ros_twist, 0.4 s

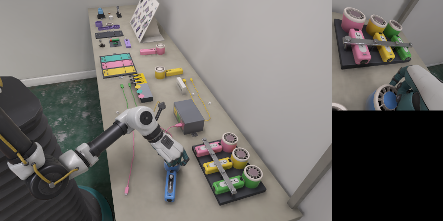R 410 -433 43, 9 2 -100, 26 -97 0, 37, tips 15 10 118, 15 80 116, 7 44 65, -10 41 58, -21 40 53. Base. Camera 20 -756 729, 55 51 -66, 69 -72 1

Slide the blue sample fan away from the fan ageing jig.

twist: {linear: {x: -0.037, y: -0.008, z: -0.002}, angular: {x: 0.00, y: 0.00, z: 0.00}}
gripper: {position: 0.021}
thumb: {thumb_x: 0.000, thumb_y: 0.002, thumb_z: 0.000}
index: {index_x: 0.000, index_y: 0.000, index_z: 0.000}
middle: {middle_x: 0.000, middle_y: 0.003, middle_z: -0.008}
ring: {ring_x: -0.002, ring_y: 0.002, ring_z: -0.003}
little: {little_x: -0.001, little_y: 0.003, little_z: -0.004}
cmd_vel: {linear: {x: 0.000, y: 0.000}, angular: {z: 0.000}}
